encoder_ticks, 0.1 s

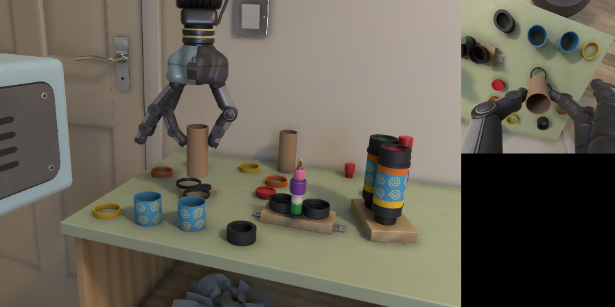R joints 11 46 26 105 -32 36 -76, 705 103 916, 0 0 -100, -37 93 0, 38, tips 0 -31 176, 30 105 171, 0 30 178, -30 106 171. Torso joints 582. Camera -14 -318 1144, 86 42 -30, 44 -90 3
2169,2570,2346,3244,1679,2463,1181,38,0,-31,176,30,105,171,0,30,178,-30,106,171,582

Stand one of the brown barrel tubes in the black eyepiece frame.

2228,2564,2355,3253,1672,2466,1114,23,0,-27,174,30,106,171,0,23,176,-30,105,171,582
